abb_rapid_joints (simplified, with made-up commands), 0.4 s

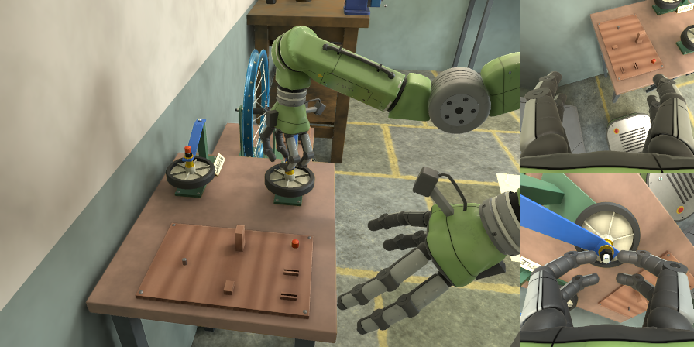R joints 9 -16 63 60 53 -133 -91, 496 -250 854, 6 5 -100, -66 75 0, 25, tips 19 -20 130, 18 21 130, -18 20 130, -18 -20 130. L joints -14 -67 37 140 21 -76 107, 341 133 957, 69 -17 -70, -28 -96 -5, 126, tips 18 74 147, 18 -74 147, -18 -74 147, -18 74 147. Torso joints 706. Base. Camera 420 490 1333, 14 -82 -56, -99 -17 -1
T_ROB_R: MoveAbsJ [9.4,-15.7,63.5,60.5,52.7,-132.9,-90.7], v10, fine, tool0;
T_ROB_R: g_MoveTo 25.2;
T_ROB_R: Set_thumb [18.8,-20.4,130.4];
T_ROB_R: Set_index [18.4,20.9,130.2];
T_ROB_R: Set_middle [-18.4,20.4,130.4];
T_ROB_R: Set_ring [-18.4,-20.1,130.4];
T_ROB_L: MoveAbsJ [-13.7,-67.5,36.6,140.5,21.4,-75.7,107.2], v10, fine, tool0;
T_ROB_L: g_MoveTo 126.1;
T_ROB_L: Set_thumb [18.4,74.0,146.6];
T_ROB_L: Set_index [18.4,-74.1,146.5];
T_ROB_L: Set_middle [-18.4,-74.1,146.5];
T_ROB_L: Set_ring [-18.4,74.1,146.5];
Set_torso [706.1];
Set_base [0.0,0.0,0.0];

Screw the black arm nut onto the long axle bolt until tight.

T_ROB_R: MoveAbsJ [9.3,-13.2,58.9,63.9,60.8,-142.9,-134.0], v50, fine, tool0;
T_ROB_R: g_MoveTo 15.2;
T_ROB_R: Set_thumb [18.8,-15.4,130.4];
T_ROB_R: Set_index [18.4,15.9,130.2];
T_ROB_R: Set_middle [-18.4,15.4,130.4];
T_ROB_R: Set_ring [-18.4,-15.1,130.4];
Set_base [0.0,-0.1,0.0];
